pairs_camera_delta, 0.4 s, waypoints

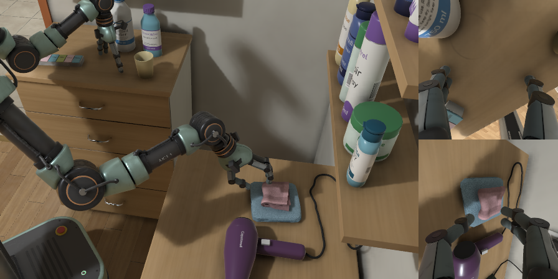R 132 113 1113, 58 60 55, 81 -41 -42, 46, tips 0 -33 146, 12 30 146, -12 30 146. L -366 -300 1529, -1 72 69, 58 57 -58, 126, tips 0 75 145, 12 -74 147, -12 -74 147. Camera 949, 1 -72 -69

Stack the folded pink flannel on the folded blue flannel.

R: position x=-34 y=-40 z=-35 rotation rx=+0.5 ry=-7.8 rz=+8.1 grip=-2 thumb thumb_x=+0 thumb_y=+2 thumb_z=-1 index index_x=+0 index_y=+1 index_z=+0 middle middle_x=+0 middle_y=+1 middle_z=+0 | L: position x=+0 y=+0 z=+1 rotation rx=+0.0 ry=+0.1 rz=-0.1
